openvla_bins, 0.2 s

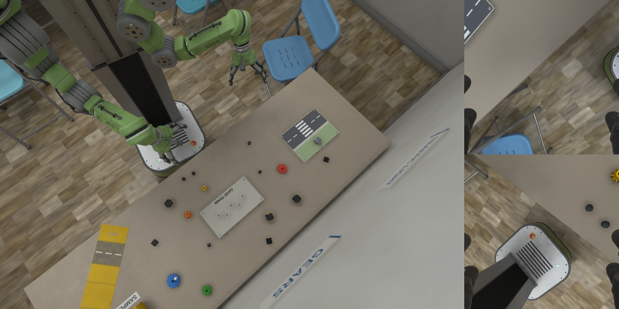R -216 -41 1001, 26 11 96, -20 98 -6, 126, tips 18 -74 147, 18 74 147, -18 74 147, -18 -74 147. L 68 -323 1093, 19 52 83, -98 1 22, 126, tips 18 74 147, 18 -74 147, -18 -74 147, -18 74 147. Base. Camera 1163, 2 -29 -96

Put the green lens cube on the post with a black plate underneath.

127 130 128 127 130 128 255 128 130 128 128 126 128 128 126 128 128 130 128 128 128 128 128 128 128 255 128 128 128 128 128 128 128 128 128 128 128 128 128 128 128
